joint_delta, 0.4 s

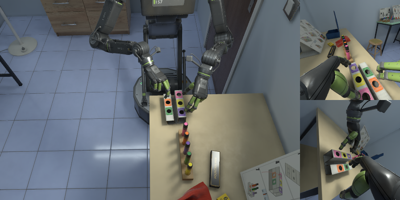R joints 30 31 -47 115 22 -60 7, 495 -68 87, 37 -3 -93, 66 71 24, 83, tips 15 -2 124, 24 96 125, 6 96 125, -10 41 66, -21 39 59. L joints 28 16 -28 98 27 -66 42, 556 57 86, 6 -49 -87, -100 -2 -5, 88, tips 15 4 124, 24 -99 126, 6 -99 126, -10 -40 66, -21 -39 60. Torso joints 423. Base. Camera 1172 -109 967, -58 0 -81, 3 100 -3

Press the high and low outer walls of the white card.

R503350603385411323760501t500500500i500500500m500500500r500500500l500501499 L464521524526505516511489t500499500i500502500m500503500r500500501l500500500 B500500500
